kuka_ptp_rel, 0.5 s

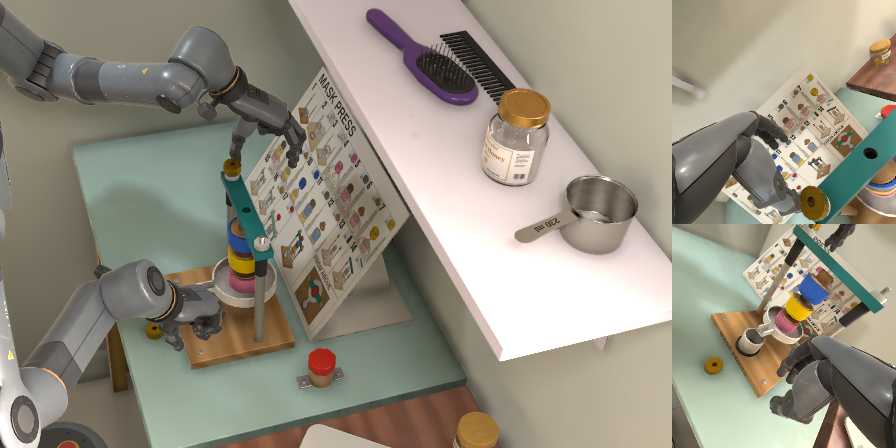R joints -5 59 -57 127 -6 -46 55, 358 -138 82, 0 0 -100, 91 42 0, 29, tips 16 24 123, 26 70 125, 6 69 124, -13 40 67. L joints 23 24 -39 118 10 -88 43, 535 60 256, 0 0 -100, -99 17 0, 75, tips 13 1 123, 28 -91 125, 6 -91 125, -13 -40 66. Torso joints 762. Base. Camera 138 -1202 1350, 29 67 -68, 94 -32 8

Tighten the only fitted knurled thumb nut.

R: PTP_REL {A1 0.17, A2 -0.39, A3 -0.25, A4 0.11, A5 -0.21, A6 -0.64, A7 -0.08}
L: PTP_REL {A1 -1.70, A2 -0.99, A3 -2.72, A4 3.03, A5 -2.97, A6 -2.03, A7 2.09}
L: GRIP(68.8)
L: SET_thumb({thumb_x 2.9, thumb_y -0.6, thumb_z 0.1})
SET_base({forward 0.3, left 0.0, turn_left -0.08})
